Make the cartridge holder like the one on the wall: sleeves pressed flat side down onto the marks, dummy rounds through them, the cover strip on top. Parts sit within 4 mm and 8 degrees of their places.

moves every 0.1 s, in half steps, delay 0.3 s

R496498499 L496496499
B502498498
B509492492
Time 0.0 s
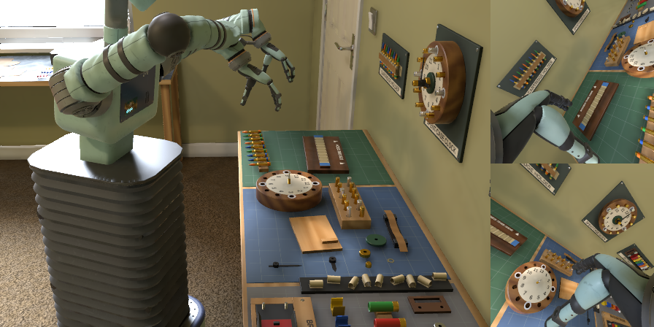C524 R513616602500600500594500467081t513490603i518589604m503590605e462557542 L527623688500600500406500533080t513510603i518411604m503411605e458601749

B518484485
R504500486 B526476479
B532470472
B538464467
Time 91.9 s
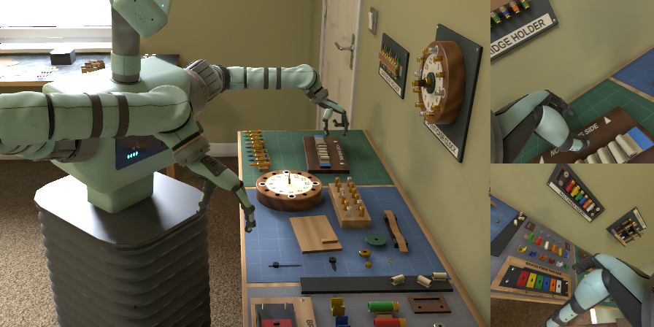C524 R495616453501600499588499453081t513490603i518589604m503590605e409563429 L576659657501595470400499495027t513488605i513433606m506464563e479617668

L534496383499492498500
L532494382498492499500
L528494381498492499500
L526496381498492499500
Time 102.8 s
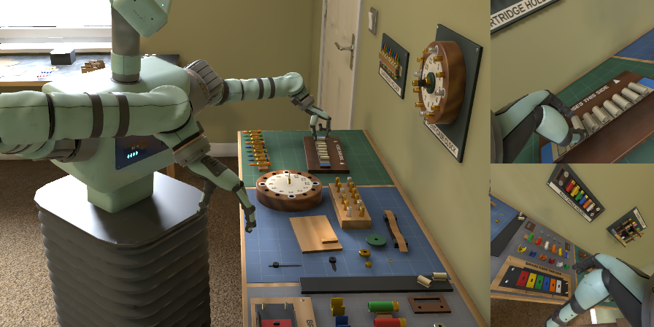C524 R496616453500600499588499453081t513490603i518589604m503590605e409563429 L566673680500595469400500501009t513477605i513447606m506463557e477627665

L496502499
L498500499
hold
hold
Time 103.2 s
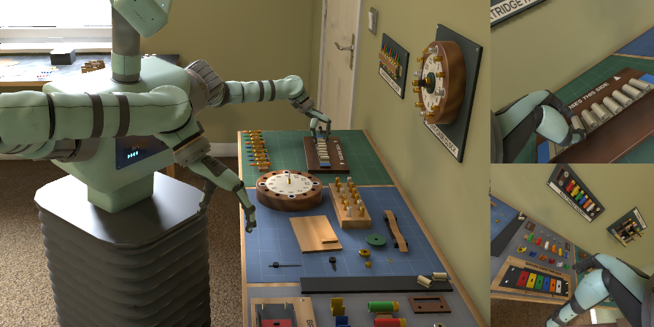C524 R496616453500600499588499453081t513490603i518589604m503590605e409563429 L566676681500595469400500501009t513477605i513447606m506463557e478628665

Lt501495499i501505499
Lt500498500i500501500
Lt500501500i500499500
Lt500501500i500499500
Lt500502500i500498500
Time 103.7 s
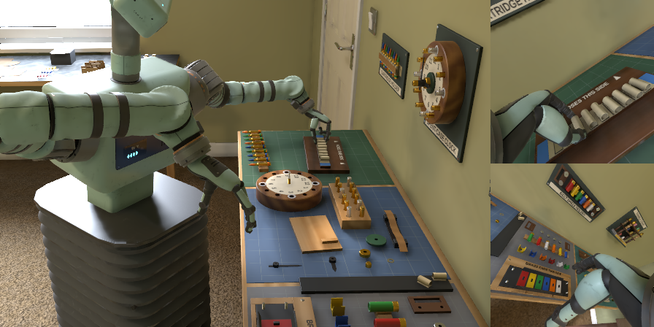C524 R496616453500600499588499453081t513490603i518589604m503590605e409563429 L566676681500595469400500501009t513477605i513448606m506463557e478628665

Lt500502500i499497500
Lt500505500i499492500m500500501
Lt500511499i500485499m500500502
Lt500509499i500486499
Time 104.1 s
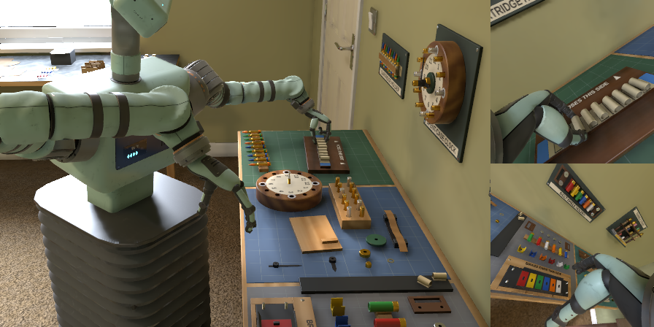C524 R496616453500600499588499453081t513490603i518589604m503590605e409563429 L566676681500595469400500501012t513480605i513446606m506463557e478628665

Lt500504499i501493499m499500504
Li500499500
Lt500499500
L496496499
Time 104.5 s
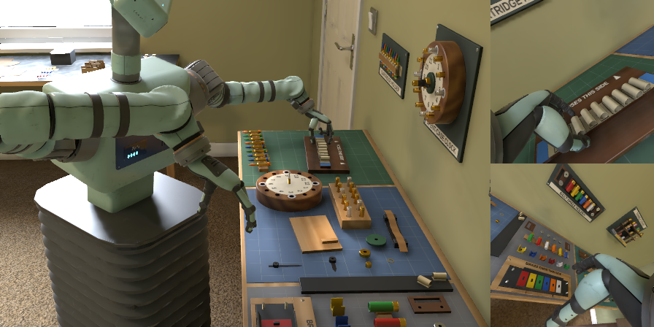C524 R496616453500600499588499453081t513490603i518589604m503590605e409563429 L566676681500595469400500501028t513489604i512432605m506463559e478628665

Lm500500501
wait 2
L496494501
L496484501
L501474498
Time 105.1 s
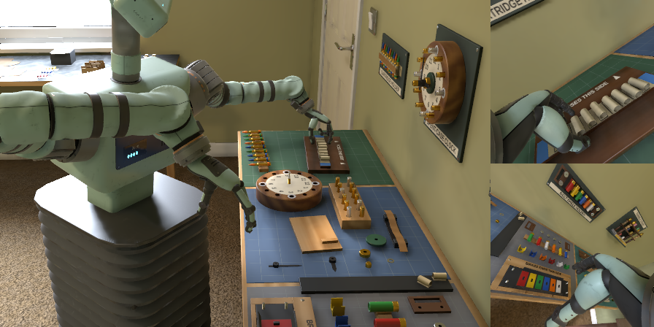C524 R496616453500600499588499453081t513490603i518589604m503590605e409563429 L566676680500595469400500501027t513488604i513433605m505464562e478628665

L523472498
L542476499
L532490498
L511502499
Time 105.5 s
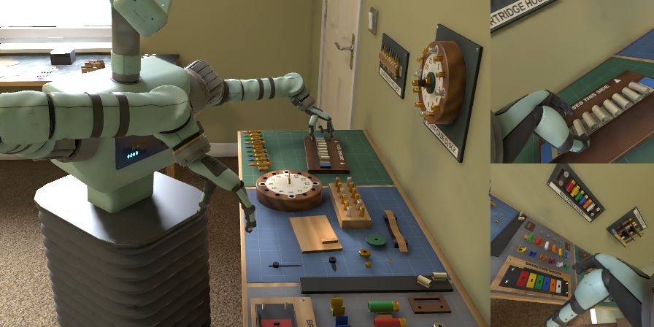C524 R496616453501600499588499453081t513490603i518589604m503590605e409563429 L568672680500595469400500501027t513488604i513433605m505464562e480626665

L498504499500498500500
L494502500
L496502501
L498502499
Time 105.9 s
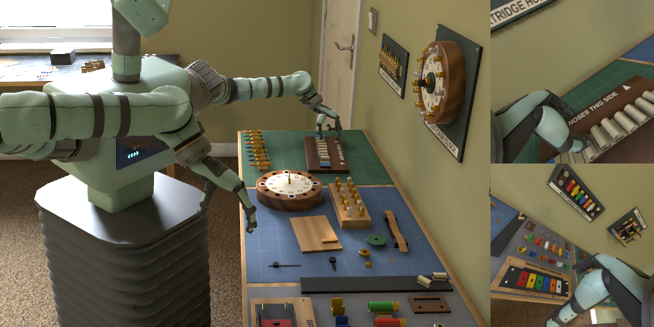C524 R496616453500600499588499453081t513490603i518589604m503590605e409563429 L573672680500595469400500500027t513488604i513433605m505464562e484626665

L498502499
hold
hold
L498496499
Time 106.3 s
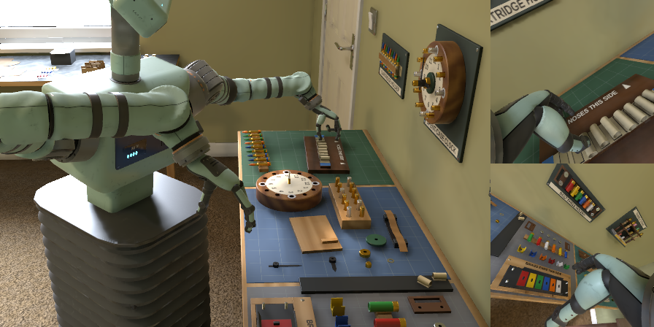C524 R496616453501600499588499453081t513490603i518589604m503590605e409563429 L573672680500595469400500500027t513488604i513433605m505464562e484626665

L497488497
L501466482501504498500
L505448460500508500500
L508456424500512500500
L515474392500514500500
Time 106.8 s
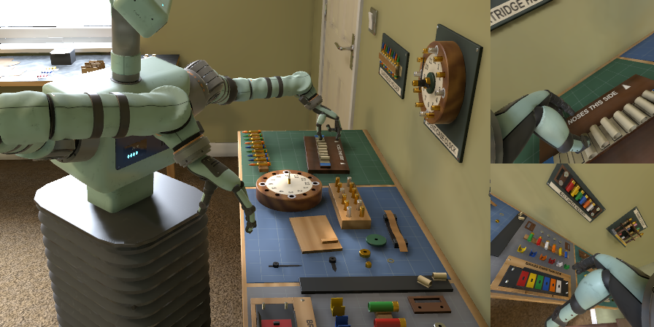C524 R496616453500600499588499453081t513490603i518589604m503590605e409563429 L573672680500595469400499500027t513488604i513433605m505464562e484626665

L519486379498516499500
L519494377498516499500
L519496377498516499500
L520496375498516499500
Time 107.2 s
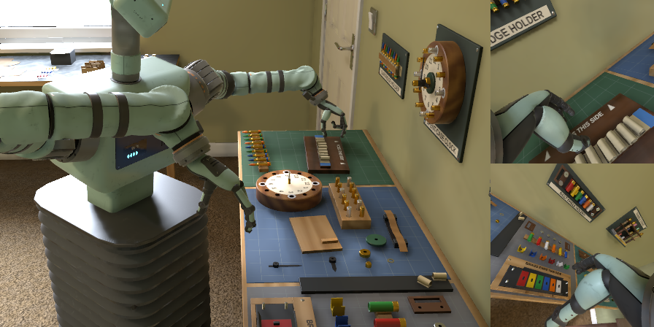C524 R496616453500600499588499453081t513490603i518589604m503590605e409563429 L575664664497595470400499508027t513488604i513433605m505464562e482621667

L518496374498516499500
L518496374498516499500
L520496375498516499500
L520496375498516499500
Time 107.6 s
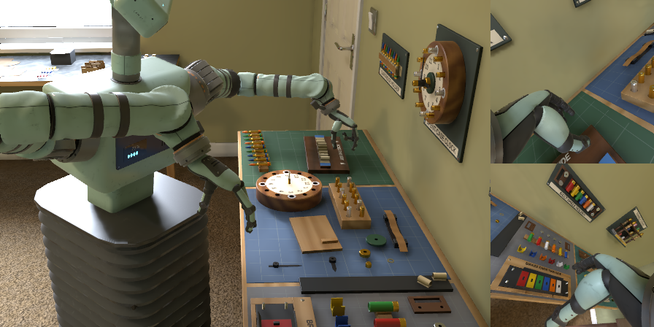C524 R496616453500600499588499453081t513490603i518589604m503590605e409563429 L579664637493595470402499520027t513488604i513433605m505464562e488620666

L520496375501516498500e574498471
L519494377501516498500e578498463
L519494377498516499500e581500456
L520494375498516499500e581504447
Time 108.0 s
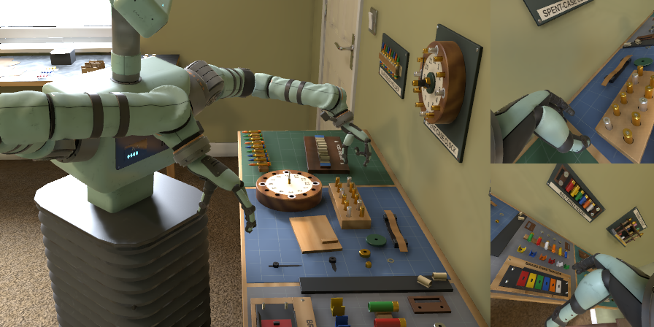C524 R496616453500600499588499453081t513490603i518589604m503590605e409563429 L583664609489595471405499532027t513488604i513433605m505464562e501618663

L520494375498516499500e579516437
L521494377499516498500e576526427
L521494377499516498500e570536418
L520494375498516499500e567540406
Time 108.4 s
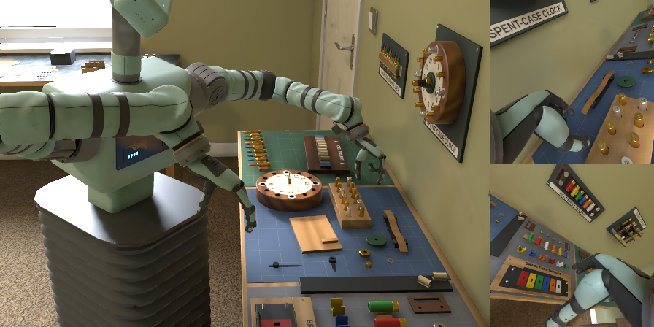C524 R496616453500600499588499453081t513490603i518589604m503590605e409563429 L588664581486595472410499543027t513488604i513433605m505464562e518618653

L520494375500516500500e561538398
L520494375501514498500
L520494373499514498500
L520494373499516498500
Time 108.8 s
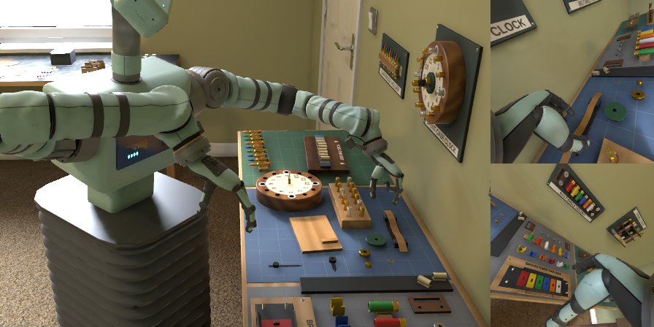C524 R496616453500600499588499453081t513490603i518589604m503590605e409563429 L592664554482595474416499554027t513488604i513433605m505464562e533625635

L518496374499516498500
L518500374499516498500
L519512379501516498500
L517526391501514498500
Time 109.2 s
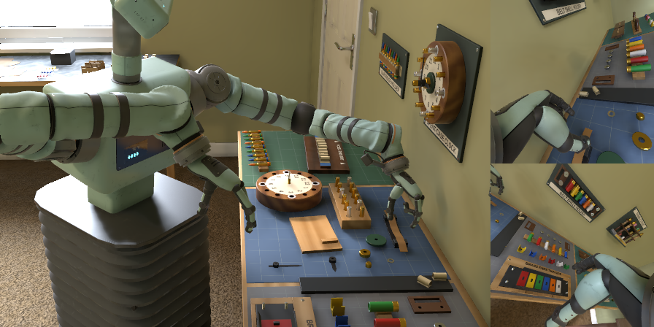C524 R496616453500600499588499453081t513490603i518589604m503590605e409563429 L596664526479595476423499564027t513488604i513433605m505464562e544631610

L510538426499510498500
L502544461499508498500
L499528487
L498506499
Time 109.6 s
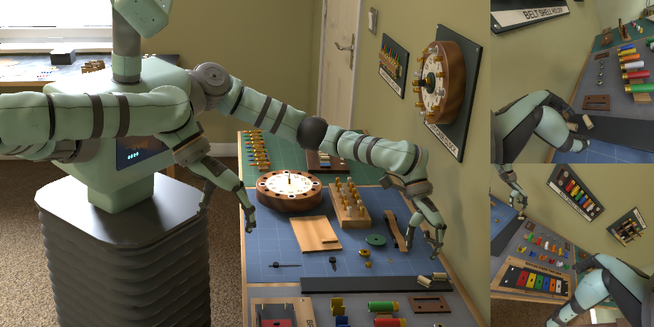C524 R496616453500600499588499453081t513490603i518589604m503590605e409563429 L601667500476595479431499573027t513488604i513433605m505464562e547630582

hold
hold
hold
L502512501t499495500i500505500
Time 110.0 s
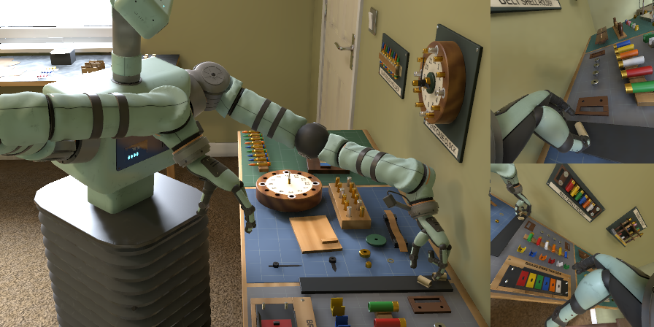C524 R496616453501600499588499453081t513490603i518589604m503590605e409563429 L601674495476595479434500575027t513488604i513433605m505464562e545630574

L503528503
L499524502t500495500i500505500
L498512501t500496500i500505500
L498504501t500496500i500505500
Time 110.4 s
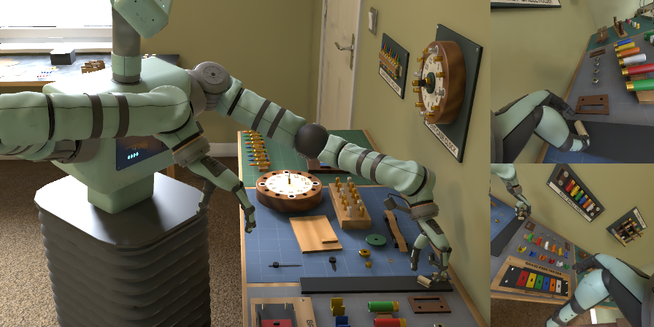C524 R496616453501600500588499453081t513490603i518589604m503590605e409563429 L602677495477595479434500575024t513486604i513435605m505464562e545631573

Li500505500
Lt500496500i500506500
Lt500496500i500506500
Lt500496500i500506500
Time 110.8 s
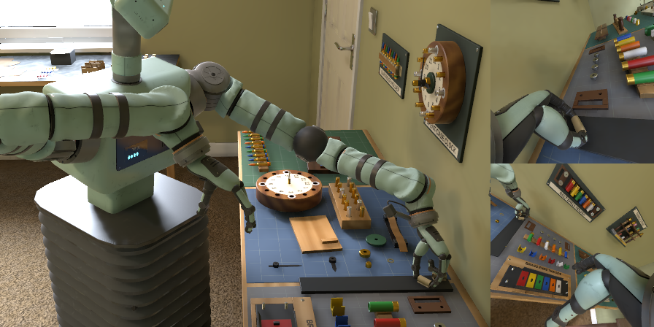C524 R496616453500600499588499453081t513490603i518589604m503590605e409563429 L602680495477595479434500575016t513481604i513441605m505464562e544632571

L497490503t500496500i500506500
L496466507502498501500t500498500i500503499
L493442519502496501500t501495499i501506498m500500498
L487438555500492500500m500500497
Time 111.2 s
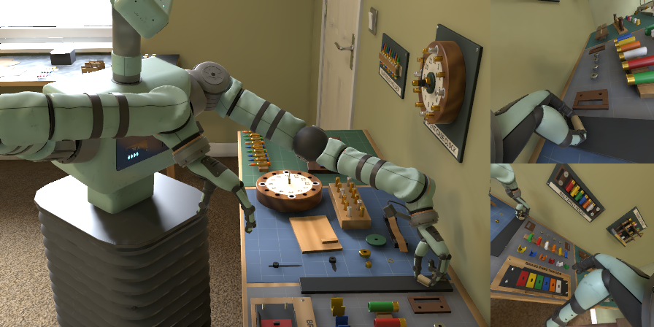C524 R496616453500600500588499453081t513490603i518589604m503590605e409563429 L602680495477595479434500575011t513478605i513446606m505464562e544631571

L479448592498488499500t501492498i501506498
L475468613498486499500t500493499i501506499m500500497
L475486622499486502500
L473494621501486502500
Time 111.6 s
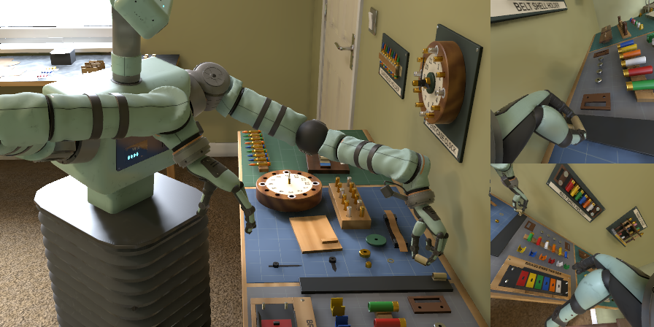C524 R496616453501600500588499453081t513490603i518589604m503590605e409563429 L600669503478595479430500571009t513478605i513448605m505463560e546631582

L474498619499486502500m500500498
L473498621499486502500
L473496623502486501500
L475496622502486501500
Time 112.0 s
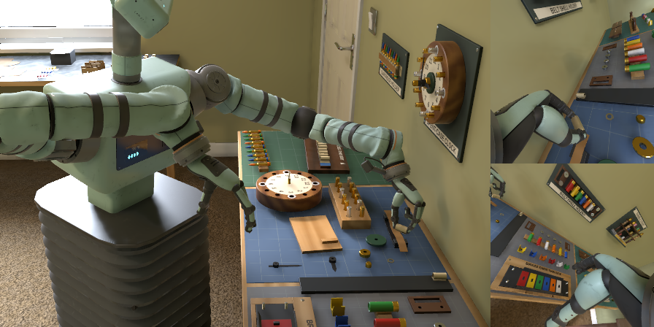C524 R496616453500600500588499453081t513490603i518589604m503590605e409563429 L595666529481595476422500563009t512478605i513448606m505463558e543632611

L475498622499486502500
L473498621499486502500e438462585
L473498621500486500500e432468575
L475498622500484500500e430470566
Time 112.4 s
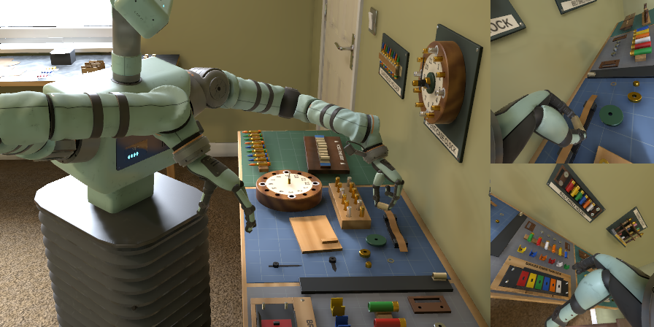C524 R496616453500600500588499453081t513490603i518589604m503590605e409563429 L590666556484595474416500554009t512478605i513448606m505463557e533626635

L475498622502484501500e426476559
L473498621502486501500e422488551
L473498623500486500500e420498542
L475498624502484501500e422502535
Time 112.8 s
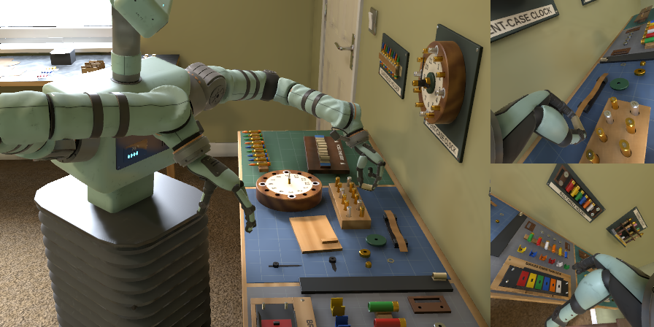C524 R496616453500600500588499453081t513490603i518589604m503590605e409563429 L585666583487595472410500544009t512478605i513448606m505463557e518618653

L475496624502484501500
L475498624500486500500
L475498624500486500500
L475498624502484501500t502493498m500500499
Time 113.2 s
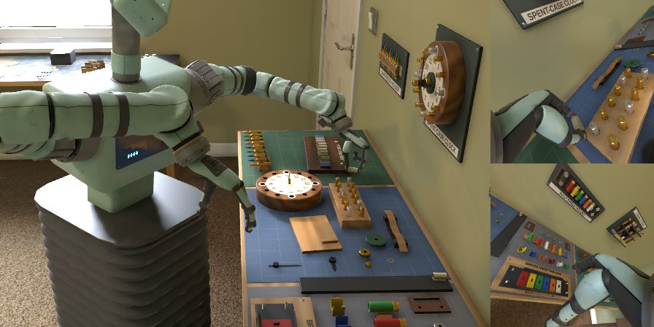C524 R496616453500600500588499453081t513490603i518589604m503590605e409563429 L580666609490595471406500534009t512478605i513448606m505463557e500617663

L475496624502484501500
L473496623502484501500
L472498625502484501500
L473498623501484498500
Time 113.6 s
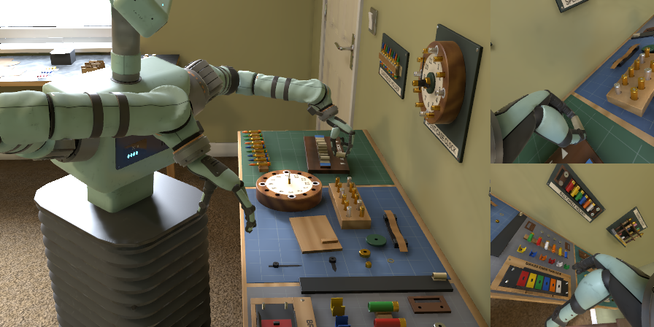C524 R496616453500600499588499453081t513490603i518589604m503590605e409563429 L575666639493595469402500522009t513477605i513448606m505463556e483618667

L473500621501484498500
L474504619502486501500
L473510613502486501500
L479520584502488501500
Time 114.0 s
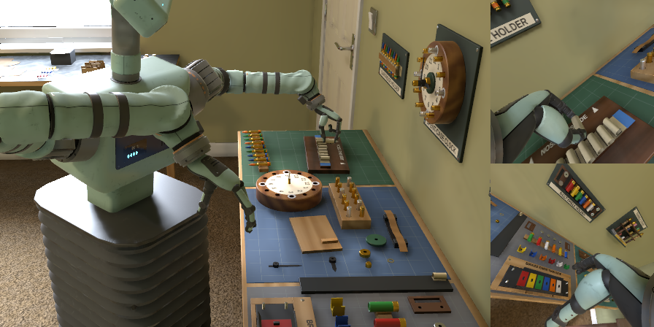C524 R496616453500600499588499453081t513490603i518589604m503590605e409563429 L570666666497595469401500510009t514477604i513448606m505463556e477620668

L486526550502492501500
L491518525
hold
hold
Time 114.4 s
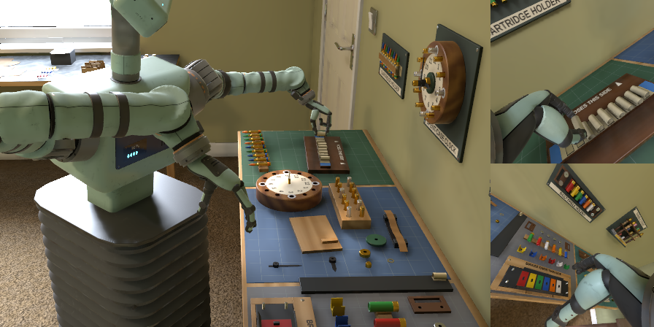C524 R496616453500600499588499453081t513490603i518589604m503590605e409563429 L566670684499595469400500503009t514477604i513448606m505463556e479621667

hold
Lt499494499
hold
hold
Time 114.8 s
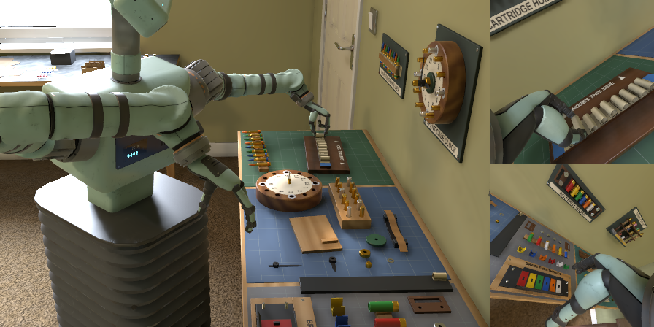C524 R496616453500600499588499453081t513490603i518589604m503590605e409563429 L566672686499595469400499502009t514477604i513448606m505463556e480623667

L503506503499498498500
L507512504
L505512504
L499510502
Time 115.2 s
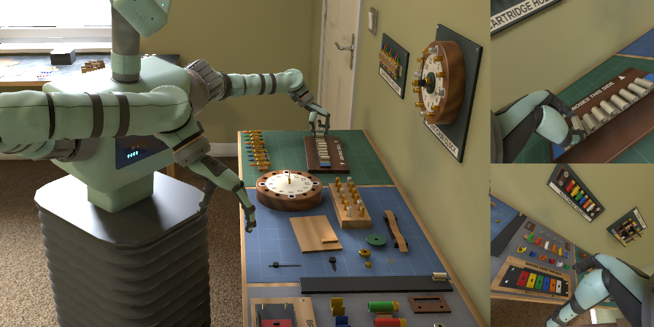C524 R496616453500600499588499453081t513490603i518589604m503590605e409563429 L566672686499595469400500502009t512478604i513448606m505463556e480623667

L498506499
L496502499
hold
hold
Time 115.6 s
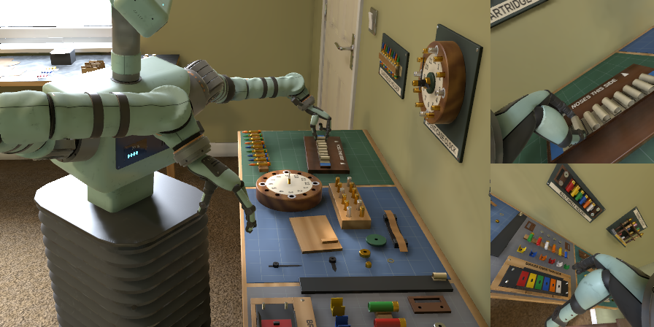C524 R496616453500600499588499453081t513490603i518589604m503590605e409563429 L567675686500595469400500501009t512478605i513448606m505463556e482625665

Lt502493499
hold
Lt501495499i500504499
Lt500498500i500501500
Lt499501500i500499500
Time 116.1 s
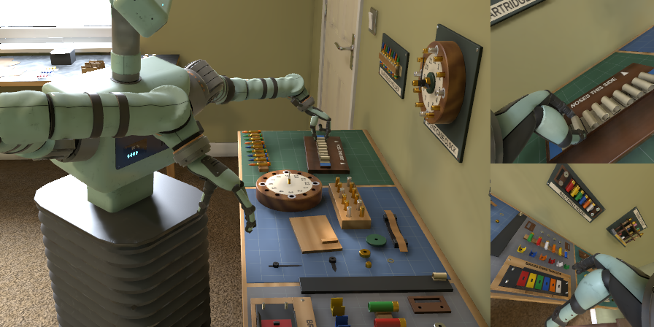C524 R496616453500600499588499453081t513490603i518589604m503590605e409563429 L567676686500595469400500501009t512477605i513448606m505463556e482625665

Lt499501500i500499500
Lt499502500i500498500
Lt500502500i500498500
Lt500506499i500493499m500500501
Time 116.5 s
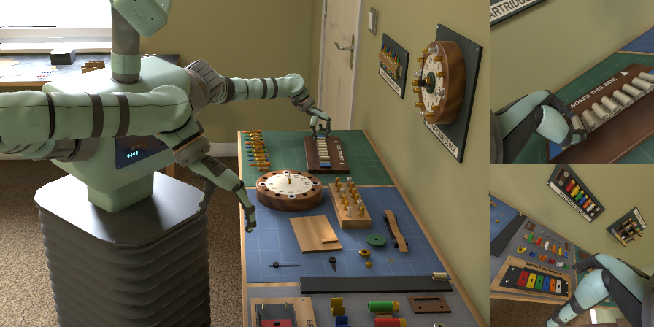C524 R496616453500600499588499453081t513490603i518589604m503590605e409563429 L567676686500595469400500501011t513478605i513447606m505463556e482625665

Lt500510499i500488499m500501503
Lt500508500
Lt501504500m500500505
hold
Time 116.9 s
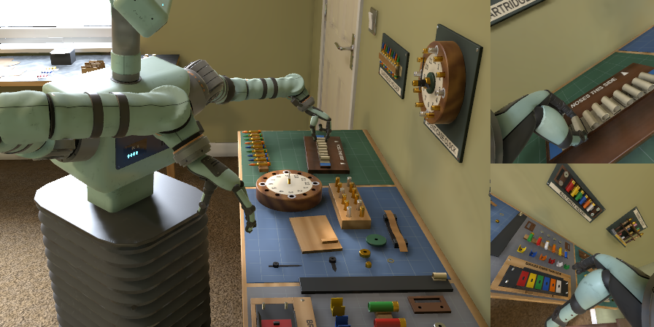C524 R496616453500600499588499453081t513490603i518589604m503590605e409563429 L567676686500595469400500501015t512481605i513444606m505463556e482625665

hold
hold
Lm500500501
L496498501
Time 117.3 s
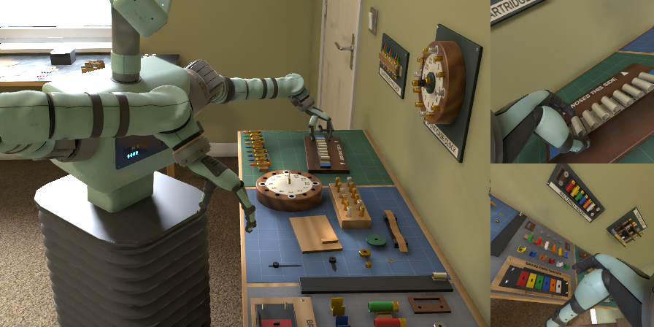C524 R496616453500600499588499453081t513490603i518589604m503590605e409563429 L567676686500595469400500501027t513488604i513433605m505464561e482625665

hold
L496494499
L496484499
L500474500
L521472498
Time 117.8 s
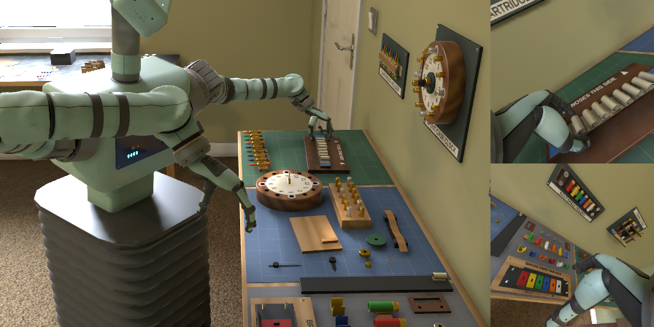C524 R496616453500600499588499453081t513490603i518589604m503590605e409563429 L567676686500595469400500501027t513488604i513433605m505464562e482625665

L540476496
L532490498
L510502501
L498504499
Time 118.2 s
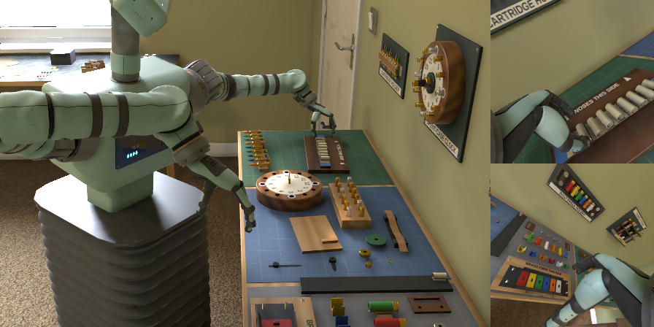C524 R496616453501600499588499453081t513490603i518589604m503590605e409563429 L570671686500595469400500501027t513488604i513433605m505464562e483623666

L496502501
L496502499
L498502499
L498502499
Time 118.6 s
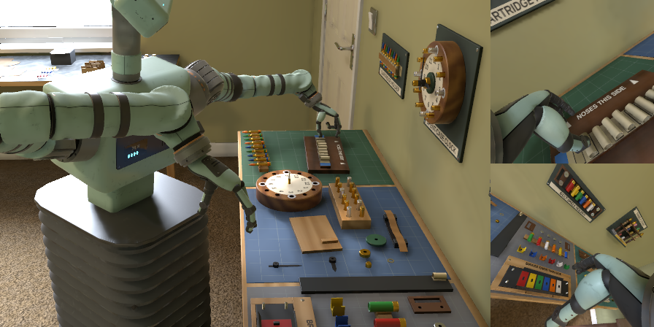C524 R496616453500600499588499453081t513490603i518589604m503590605e409563429 L573672686500595469400500501027t513488604i513433605m505464562e488623665

Lt499500500
hold
hold
L498496499
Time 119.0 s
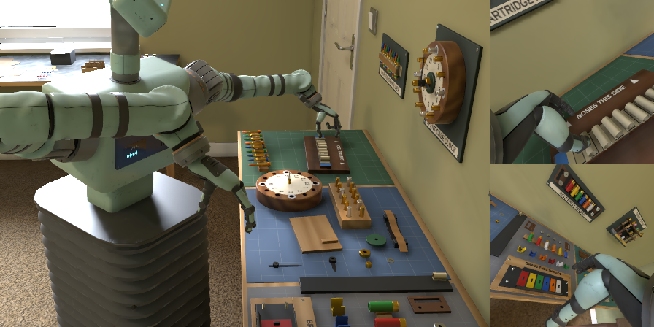C524 R496616453500600500588499453081t513490603i518589604m503590605e409563429 L573672686500595469400500501027t513488604i513433605m505464562e488624665

L499490496t500495500i500505500m500500499
L504474476t500494500m500500497
L511462451t500494500i500505500
L522468419t499500500i500500501m500500501
L531482392t500502500i500499500
L536492383t500502500
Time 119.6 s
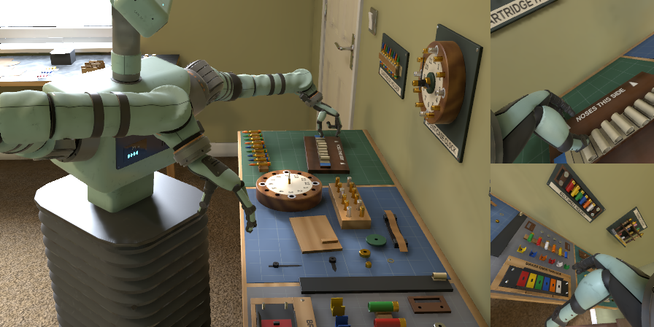C524 R496616453500600499588499453081t513490603i518589604m503590605e409563429 L574670684500595469400500501022t513485604i513437605m505464561e487622666

L536494381
L536496381
L535496379
L535494379
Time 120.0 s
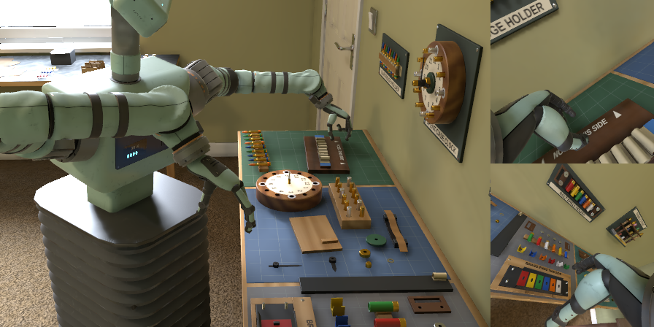C524 R496616453500600499588499453081t513490603i518589604m503590605e409563429 L580666662500595469400500501022t513485604i513437605m505464562e486619667

L535494381
L533494380
L531494380
L529494379
